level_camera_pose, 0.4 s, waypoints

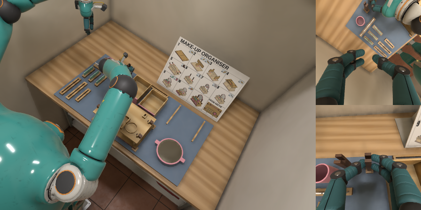R -4 924 807, 41 68 61, 83 0 -55, 8, tips 0 -12 146, 12 13 147, -12 13 147. L -195 695 810, -1 100 0, 8 0 -100, 16, tips 0 17 145, 12 -16 146, -12 -16 146. Base. Camera 1020, 15 84 53, 98 -17 0
R499731452541568561583500445008t500500500i500500500m500500500 L451674452499600500508500400016t500500500i500500500m500500500 B500500500

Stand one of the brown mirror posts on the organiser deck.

R499730452541568561583500445000t500521489i500484493m500483492 Lt500499500
